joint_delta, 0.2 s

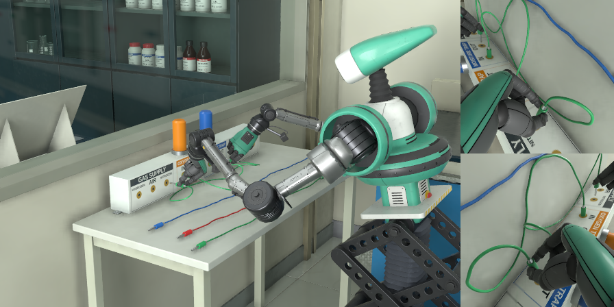R joints 69 30 -50 87 53 -69 -68, 672 -109 838, 65 -27 -72, 0 94 -35, 2, tips 15 35 124, 16 59 126, 6 45 64, -10 43 57, -22 41 51. L joints 57 32 -28 89 53 -76 -84, 671 212 840, 64 26 -72, -1 94 34, 2, tips 16 -35 124, 16 -59 126, 6 -45 64, -10 -42 57, -22 -41 52. Torso joints 166. Base. Camera -616 1866 1574, 53 -80 -29, -83 -55 0

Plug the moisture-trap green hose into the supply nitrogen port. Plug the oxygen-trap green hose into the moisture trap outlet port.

R500494499492489506510498t500507498i501491497m500500500r500500500l500500500 L504495497489495506497498t501493498i501507498m500500500r500500500l501500500 B500500500
